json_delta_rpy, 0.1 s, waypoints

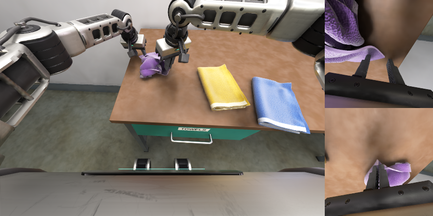R 506 -24 882, 23 13 -97, -48 88 0, 4. L 700 125 821, 45 -14 -88, 20 98 -5, 41. Base. Head 0 58. Camera 109 0 1179, 53 0 -85, 0 -100 0

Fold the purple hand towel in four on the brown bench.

{"right": {"position": {"x": -0.1, "y": -0.1, "z": 0.2}, "rotation": {"roll": 0.1, "pitch": -0.1, "yaw": -0.4}, "grip": 0.06}, "left": {"position": {"x": 0.1, "y": -0.3, "z": -5.0}}, "base": {"forward": 0.2, "left": 0.0, "turn_left": 0.0}, "head": {"pan": -0.1, "tilt": -0.1}}
